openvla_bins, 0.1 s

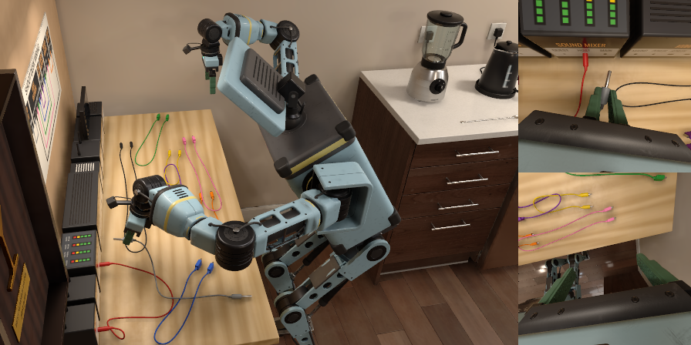R -186 -339 1959, -5 80 59, -22 -59 78, 110. L -389 195 1531, -43 72 55, 2 -60 80, 14. Base. Camera 1184, 5 -80 -59

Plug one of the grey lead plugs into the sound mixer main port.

128 128 128 128 128 128 255 122 133 133 129 119 122 0 128 128 128
